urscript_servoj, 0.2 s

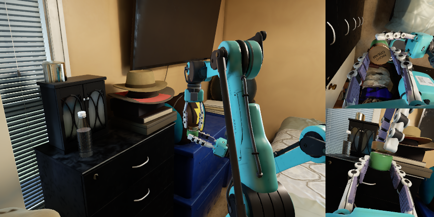R joints -47 75 134 109 55 79, 453 559 73, -17 95 26, 98 17 0, 50. L joints 42 30 102 -1 96 165, 453 567 128, -9 -5 -99, 46 -89 0, 52. Torso joints 283. Camera -428 120 498, 78 55 -29, 57 -82 0
servoj([-0.8157, 1.3049, 2.3426, 1.8966, 0.9579, 1.3723]) # right
rq_move(145) # right
servoj([0.7317, 0.5180, 1.7768, -0.0257, 1.6707, 2.8833]) # left
rq_move(140) # left
set_torso([0.283])

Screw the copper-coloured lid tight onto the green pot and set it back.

servoj([-0.8158, 1.3045, 2.3429, 1.8977, 0.9582, 1.3716]) # right
rq_move(174) # right
servoj([0.7247, 0.5161, 1.7933, -0.0412, 1.6636, 2.7944]) # left
rq_move(164) # left
